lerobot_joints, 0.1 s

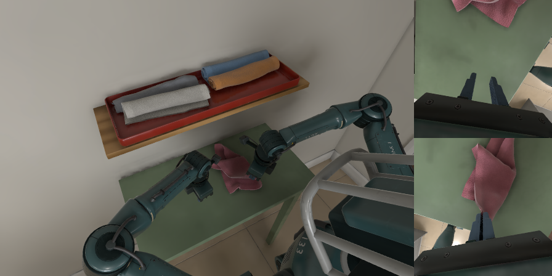R joints 113 24 -104 111 -80 75 52, 411 -36 100, 16 5 -99, 53 -85 4, 3. L joints 120 42 -118 112 102 -72 -19, 442 170 86, 12 -2 -99, -99 -12 -12, 31. Torso joints 250. Base. Camera 53 316 836, 60 -29 -75, -44 -90 -1
{"right_j1.pos": 113.3, "right_j2.pos": 24.0, "right_j3.pos": -104.1, "right_j4.pos": 110.6, "right_j5.pos": -80.2, "right_j6.pos": 75.0, "right_j7.pos": 51.9, "right_grip.pos": 3, "left_j1.pos": 119.9, "left_j2.pos": 42.3, "left_j3.pos": -117.5, "left_j4.pos": 112.0, "left_j5.pos": 102.1, "left_j6.pos": -72.4, "left_j7.pos": -19.1, "left_grip.pos": 28, "t1.pos": 249.6, "forward.pos": 0.0, "left.pos": 0.0, "turn_left.pos": 0.0}

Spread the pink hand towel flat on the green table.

{"right_j1.pos": 114.1, "right_j2.pos": 26.6, "right_j3.pos": -104.8, "right_j4.pos": 112.2, "right_j5.pos": -79.9, "right_j6.pos": 75.2, "right_j7.pos": 58.7, "right_grip.pos": 3, "left_j1.pos": 119.4, "left_j2.pos": 39.3, "left_j3.pos": -117.7, "left_j4.pos": 111.3, "left_j5.pos": 103.0, "left_j6.pos": -71.1, "left_j7.pos": -19.3, "left_grip.pos": 28, "t1.pos": 250.8, "forward.pos": 0.0, "left.pos": 0.0, "turn_left.pos": 0.0}
